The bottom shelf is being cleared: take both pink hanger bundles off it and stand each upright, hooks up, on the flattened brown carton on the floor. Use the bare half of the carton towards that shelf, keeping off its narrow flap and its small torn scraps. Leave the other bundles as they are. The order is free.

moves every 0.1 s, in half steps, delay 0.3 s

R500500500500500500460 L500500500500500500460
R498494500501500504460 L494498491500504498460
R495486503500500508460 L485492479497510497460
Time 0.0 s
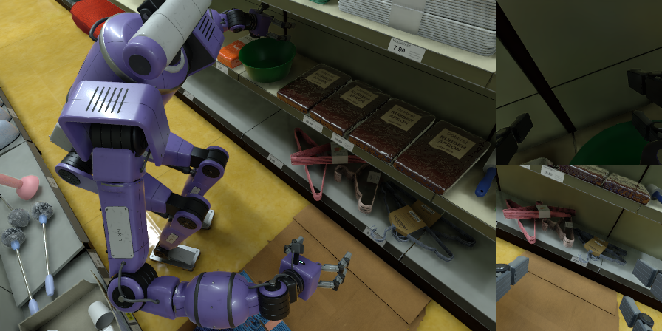C548 R526727364557545569579492440128e407696333 L515682610575541552553508416128e387654557

R492476508499500515500 L473486461497516495500
R488466517501500522500 L463482445494524491460
R485458526502500524462 L456480432493530489460
R487456532503500524500 L452478425493534487460
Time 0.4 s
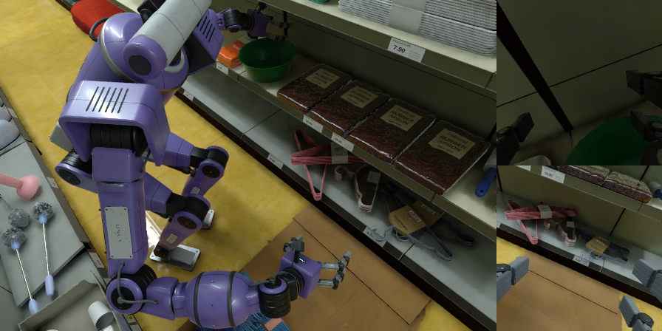C548 R524723366553550569580499439110e407694330 L511680603581539544546505411104e382649556

R491464533505500521500 L451480421491536488460
R495476530506500515500 L453482421491538490460
R496486519504502507500 L454486418491538490460e495382495
L455490414492538492476e505400497
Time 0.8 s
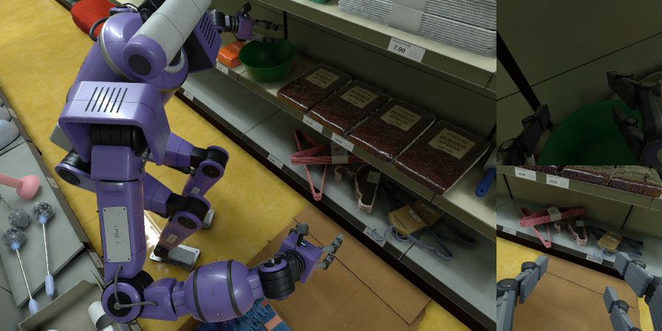C548 R522715372545556570578513439088e410688323 L502676589591534523526497403076e370628551

L457496411492538494500e510424500
R500500500 L459502405492540494500e513444503
L465510401493540496500e516460509
L470518396493538497500e522474513
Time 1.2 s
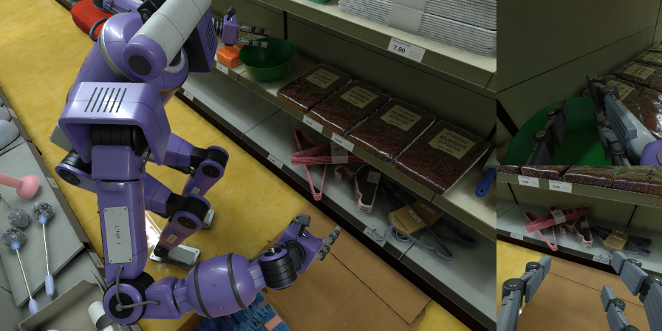C548 R522713374544556570577516439080e411687323 L492674571596528496498491400034e369607549

L476530395496536501500
L482540395499534504500
L493550399502530508500e530512530
L503562405503524512500e535522535
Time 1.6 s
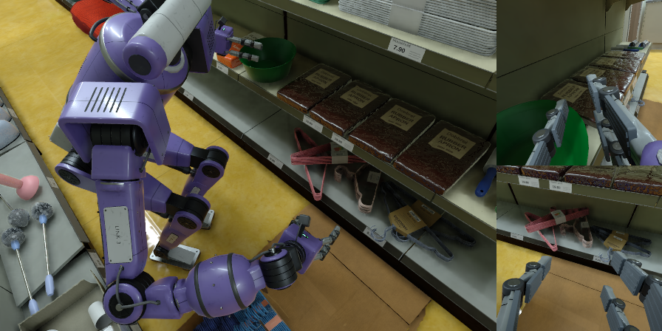C548 R522713374544556570577516439080e411687323 L485678549592526469472487405034e372602551

L513570413505518513500e535536537
L521574421508514515500e535550537
L526580428510508518500e537558537
L532584433513504520500
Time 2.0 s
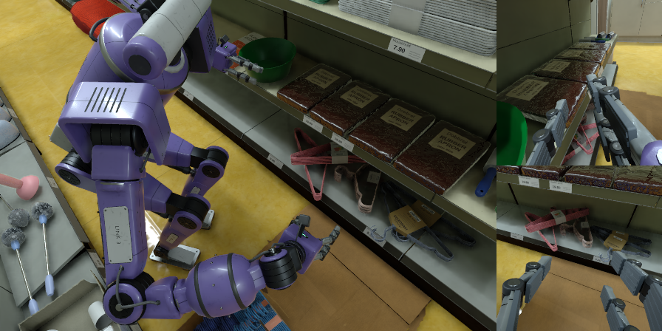C548 R522713374544556570577516439080e411687323 L485690528583532454456487411034e378608557

L536584442513502520500
L540586450513500520500
L543588455515496521500
L548588458515494521500
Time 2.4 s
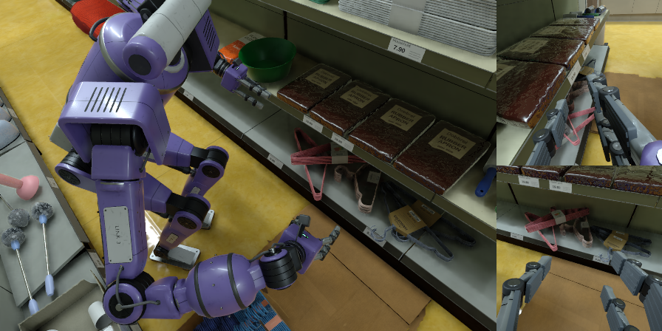C548 R522713374544556570577516439080e411687323 L492709513576546455455488412034e385625563

L549588462515492521500
L550590466518490523500e561618488
L549586470517490521500e561612480
L546578475515492519500e562598475
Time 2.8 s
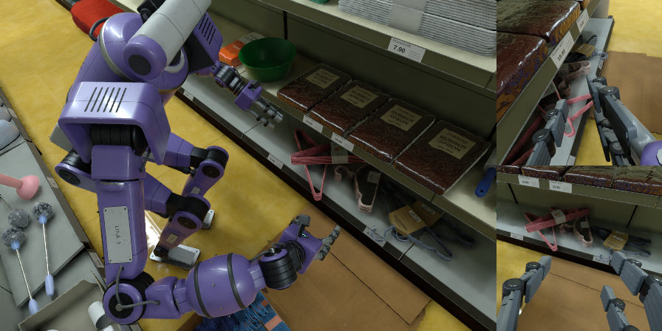C548 R522713374544556570577516439080e411687323 L504731503569564466461493408034e396650565

L537562481512492516500e553574480
L525544486509494510500e539550483
L513524493e522528487
L503508497501498504500
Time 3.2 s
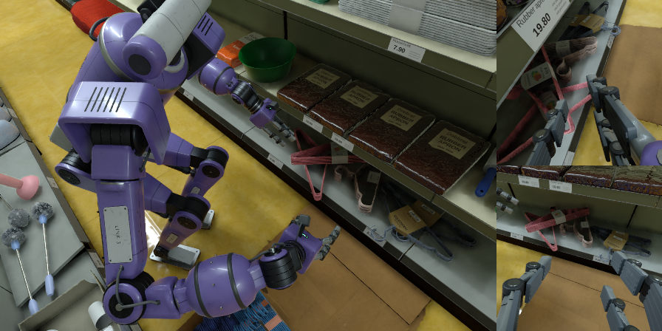C548 R522713374544556570577516439080e411687323 L513745498563574476467497406034e409672559

L500502500
L500500500500500500500
hold
hold
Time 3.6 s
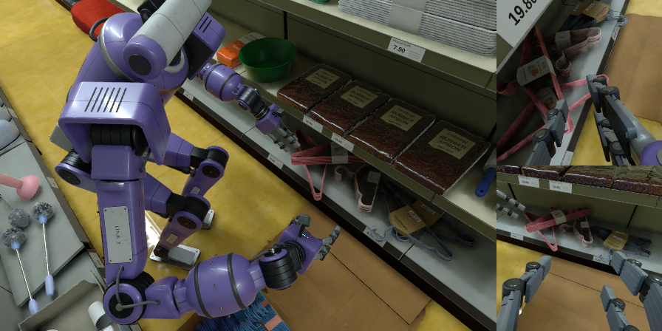C548 R522713374544556570577516439080e411687323 L514749497561576479469498405034e412675558

R500506500 L500504502e519488518
R500520500e502502483 L500518502e550476540
R502536500e504504472 L500536500e568480546
R500548500e504512474 L500546500e570492537
R500552500e504518481 L502552500e564502526
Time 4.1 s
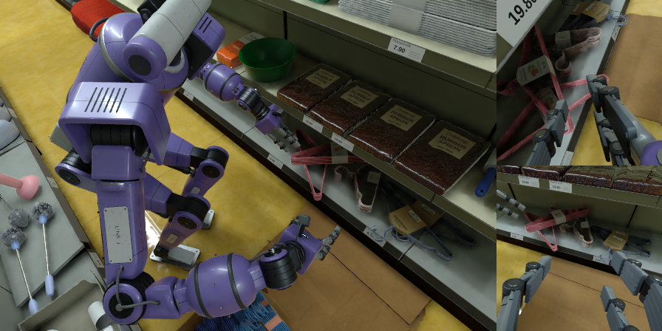C548 R522714374544556570577516439080e411688322 L514749497561576479469498405034e417673562

R500544500e503518485 L502546500e552506519
R500534500e503518487 L500536500e542508513
R498534500e503516487 L500534500e542508511
R500534498e503512487 L500534500e543506510
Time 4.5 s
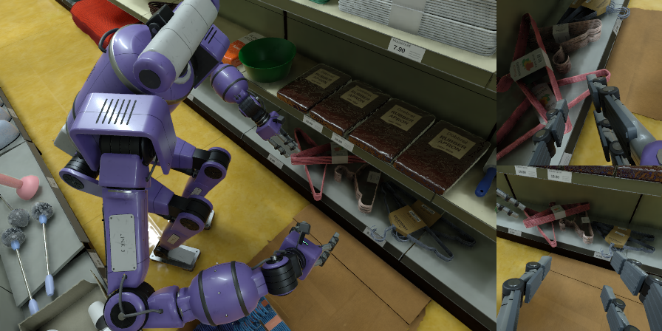C548 R522725374544556570577516439080e412691317 L514760497561576479469498405034e430673567

R500524500e504504489 L500524500e543496510
Re502496491 Le532490507
L498502500
hold
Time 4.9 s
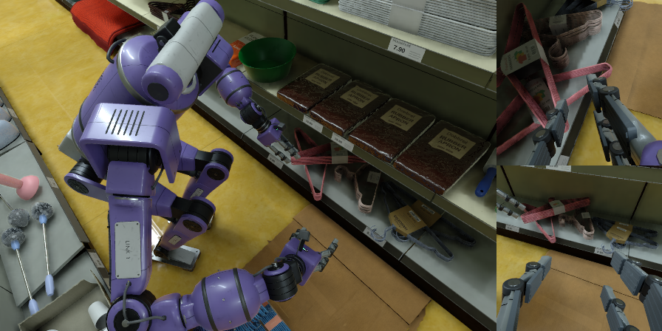C548 R522732374544556570577516439080e412694314 L514767497561576479469498405034e439674570

hold
hold
L509504502505498497513
L517510504511496493500
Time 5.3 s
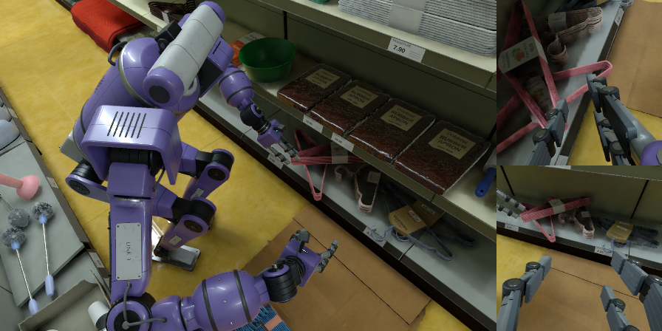C548 R522733374544556570577516439080e412693314 L514768497561576478469498405034e440673570

L526516506516492490500
L533522509524488486500
L539526509527486483500
L542528511529486483500
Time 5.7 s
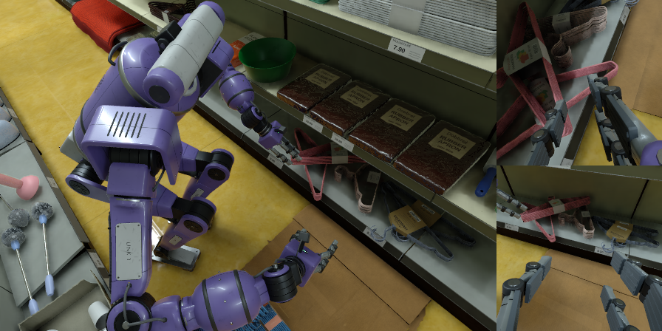C548 R522733374544556570577516439080e412693314 L518770498565575486472507404048e440679567

L546528512529486483500
L548530511529486483500
L546530512524490486500
L543530510518492490500
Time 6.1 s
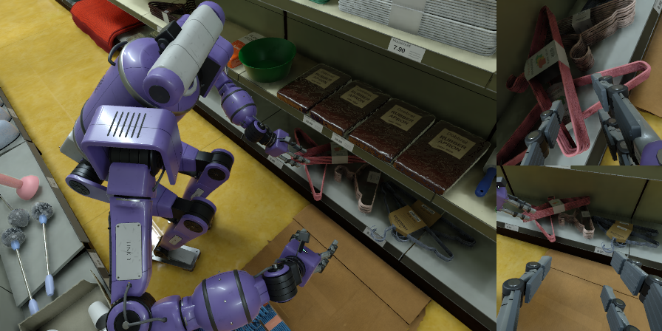C548 R522733374544556570577516439080e412693314 L528777501576565511486533406047e439696557

L537524510
L528520508503498497460
L522516507500500500460
L520514506500500500460
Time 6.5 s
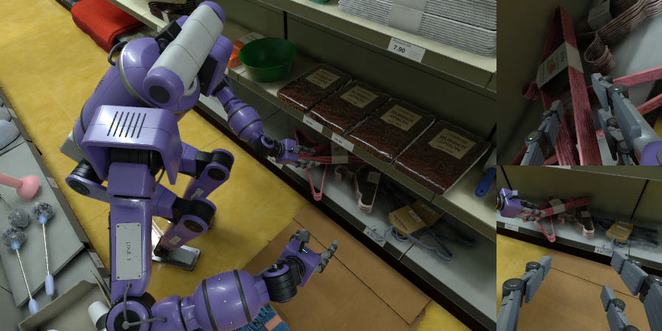C548 R522733374544556570577516439080e412693314 L536782503579558522493543410047e442707548

L512508506500500500460
L504504501498500500468
L500500500
hold
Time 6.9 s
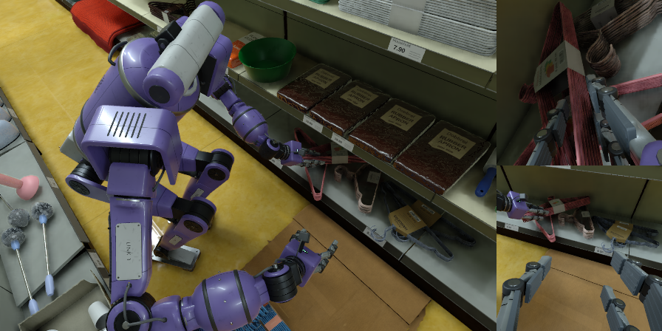C548 R522733374544556570577516439080e412693314 L541785504579557522494544410027e445708546

hold
hold
hold
hold
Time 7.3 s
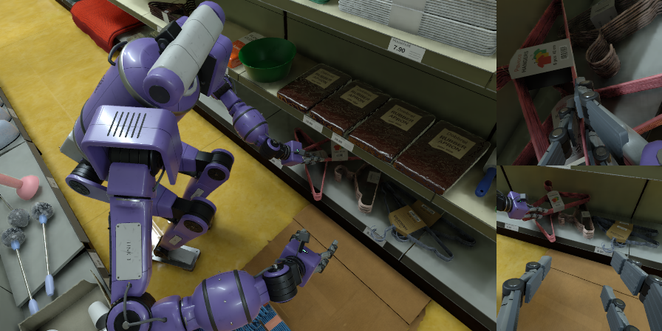C548 R522733374544556570577516439080e412693314 L540786504579558522493543410004e445708547

hold
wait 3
R496508509502498501500 L495484497
R492518518503496503500 L489470496501502498500
R483524533503494505500 L475456498501506498500
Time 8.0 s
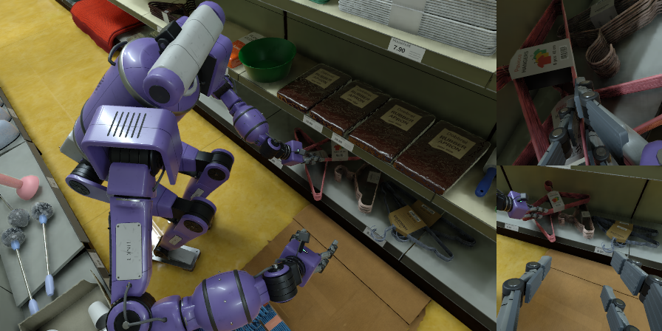C548 R522733374544556570577516439080e412693314 L541785504578558522493543410004e445708547

R471528544504490509500 L457448502501514498500
R453532556505484513500 L438450508501524498500
R439534564506480517500 L425462513500532498500
R429530566506476519500 L424474518500536498500
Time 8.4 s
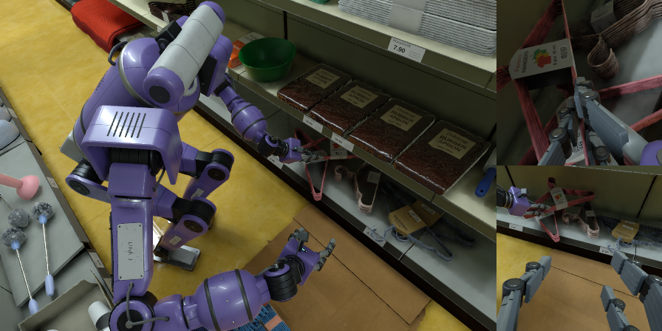C548 R519737380539556573579520442080e413696316 L536778504579558519490543410004e442701553

R424526563505474519500 L426482519500538498500
R422524561505474521500 L428488519500538498500
R419520560507474521500 L430492516500536498500
R417518558507472521500 L431494514501536498500
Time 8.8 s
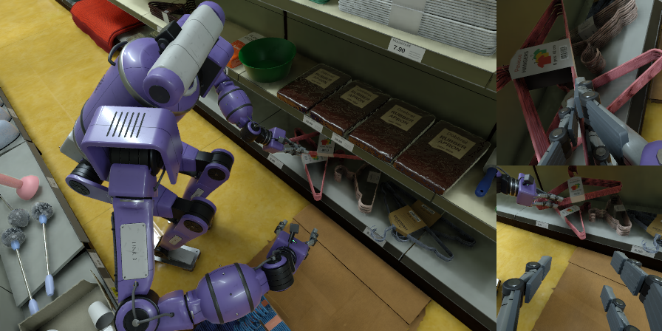C548 R503744395517556581584535458080e414698317 L519770507581558495465543417004e435681566

R419516556505472521500 L433494511503536495500
R425514550505474519500 L437496504504534493500
R436510542504478516500 L441496495504534493500
R452508532503484512500 L446496488506536490500
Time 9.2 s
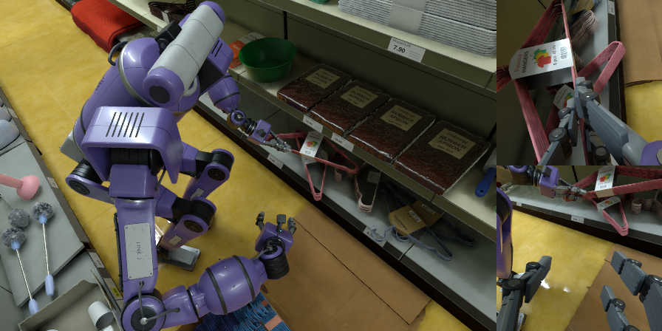C548 R487748406494554584584548475080e416701320 L505769510578557475445543428004e428667571

R468504522502490508500 L449496485506536490500
R486502509501494504500 L454496480507534488500
L457496475507534486500
L461496472507534484500
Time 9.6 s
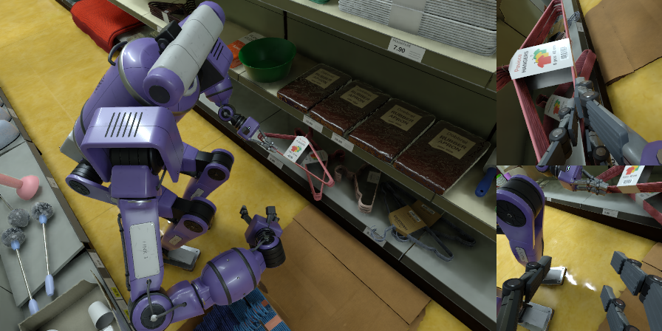C548 R475750415477550583581557488080e418703322 L492768509572554456431549448004e431661574

R500500500 L462496468507532484500
L463496465509532484500
L465498465509532484500
L469498462509532484500
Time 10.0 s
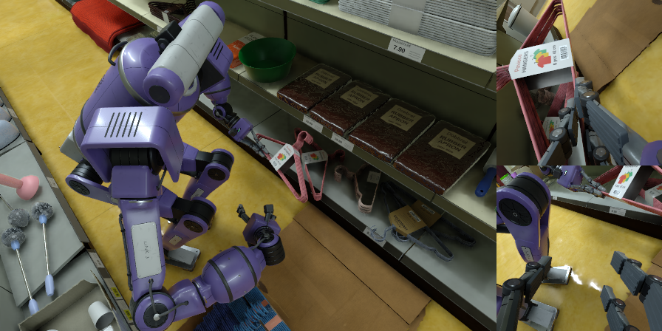C548 R474751416475550583581558490080e418704322 L483768503563550441425559470004e435660574

L470498460508530482500
L469498456508530482500
L471498455508530482500
L474498459508528482500
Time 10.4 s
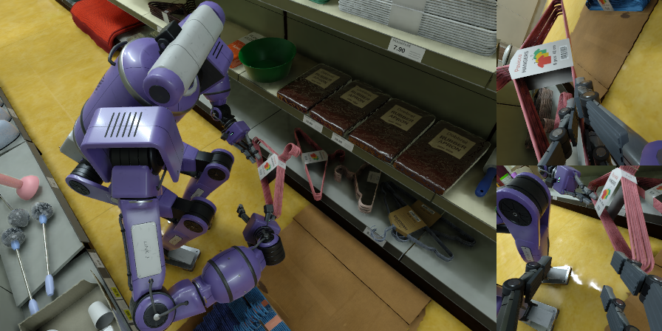C548 R474751416475550583581558490080e418704322 L475767495554548431428570493004e437662574

L479496462505524485500
L485498471504518489500
L489500480502512491500
hold
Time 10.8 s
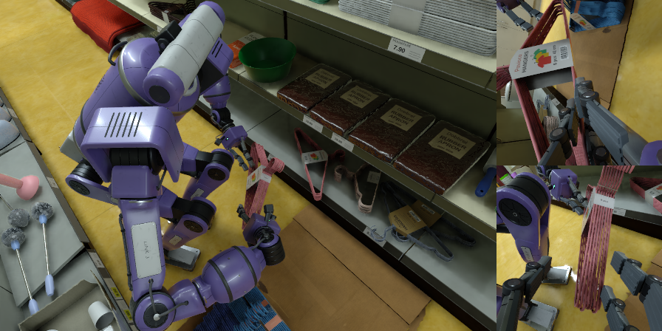C548 R474751416475550583581558490080e418704322 L469767486544547423439578513004e438664573

L500498498
hold
L500498500
R499500502 L500498500496500499500
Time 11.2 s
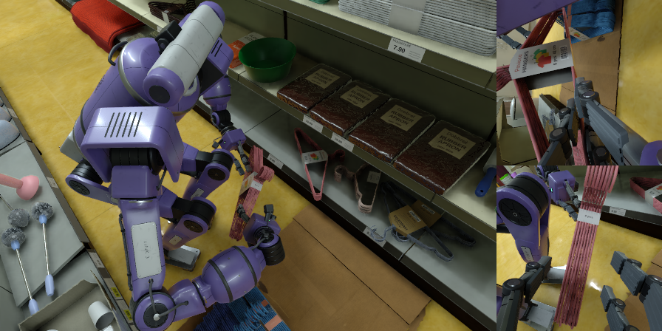C548 R474751416475550583581558490080e418704322 L467767482540547421445581520004e438665573

R497508515
R495516530500502500500
R490524545
R486530557500502500460
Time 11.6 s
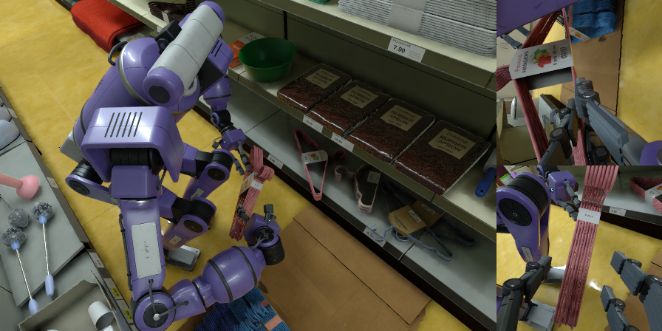C548 R473751417475550583581558490080e418704323 L467767482540545421445581518004e438666573

R489530550498502500460
R491524539498500500460
R490518529
R493514522500500498460
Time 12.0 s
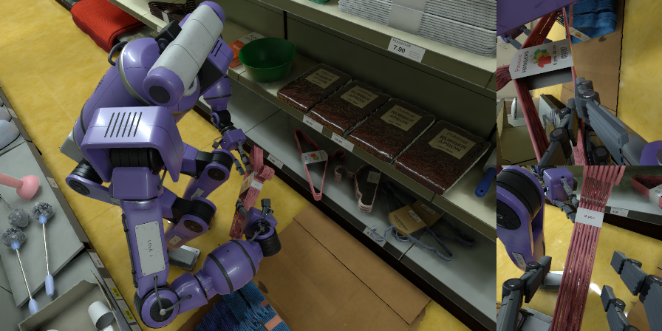C548 R471758429476550583580558489079e418710329 L467767482540546421445581519004e438666573

R496506511500502500470
R499502504
R500500502500500500500
hold
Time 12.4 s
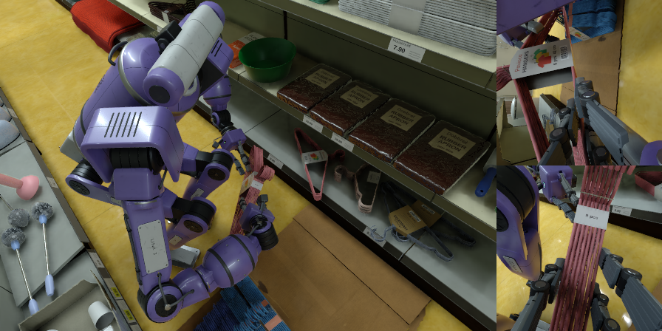C548 R470760432476550583580558489042e418712331 L467767483540546421445581519004e438665573

hold
hold
L501498496500502500528
hold
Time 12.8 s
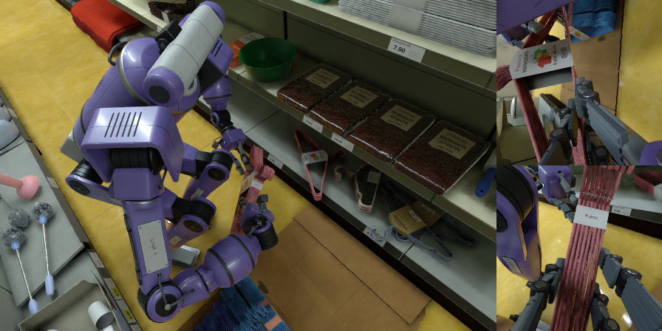C548 R470760432476550583580558488041e418712331 L467767483541546421445581519004e438665573

hold
hold
hold
L500500498
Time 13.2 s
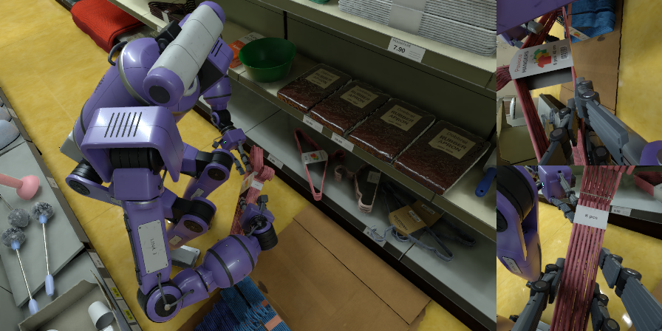C548 R470760432476550583580558488041e418712331 L467767483540547421444581519004e438665573

hold
hold
R501500498501500498500 L493496504500500498500
R505502495503498493500 L479486509499498494500
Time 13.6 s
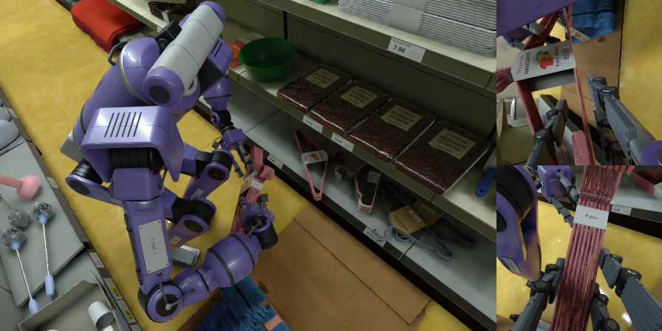C548 R470760433476551583580558488041e419713332 L467767482540546421445581519034e438665573

R510504489501496485500 L465476516500496490540
R515506484499494480500 L452468523499494488500
R518508481500494473500 L460470524501490494500
R521510477501492467500 L488478517501488506500
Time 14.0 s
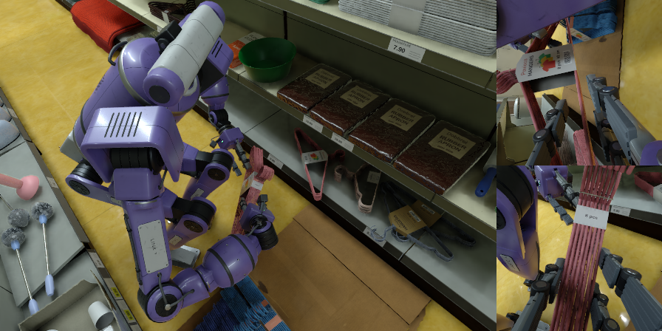C548 R471761431477552582584554489041e419712331 L463764484543544421448583518034e434663573

R521512475500492463500 L508486508499486515500
R521514477498492464500 L513492503498486519500
R521514477498490464500 L513498501498486519500
R521514475500490463500 L514506499498486517500
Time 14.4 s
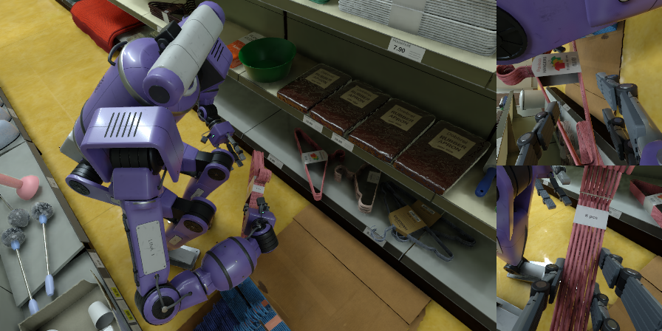C548 R476764426487558580596529495041e417710329 L459759488549546426443581513074e429657574

R519514475500490465500 L516514496498486517500
R519516475498492466500 L517518494496486517500
R521516475498492464500 L519522492494488518500
R518518473500490463500 L521526491492488518500
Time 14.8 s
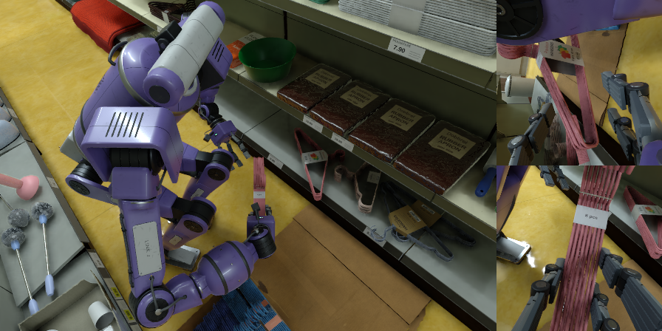C548 R480767421496562579600505502041e414709327 L462760488549551430432573506074e428656574

R519518475500490463500 L524526490492490520500
R519518475500492465500 L526526490490490521500
R520518473498492466500 L526526490490490519500
R519518475499492467500 L524522490490492517500
